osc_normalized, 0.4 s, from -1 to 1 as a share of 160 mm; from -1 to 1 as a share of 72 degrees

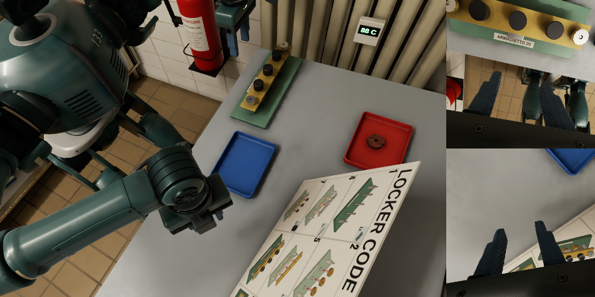R 487 -166 127, 0 0 -100, 61 79 0, 38. L 361 264 164, 0 0 -100, -4 -100 1, 50. Base. Camera 650 -254 655, -33 39 -86, 89 44 -14

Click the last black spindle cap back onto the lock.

[0.000, 0.000, 0.000, 0.000, 0.000, 0.000, 0.31, -0.166, 0.106, 0.014, 0.000, 0.000, 0.000, 0.09, 0.000, 0.000, 0.000]
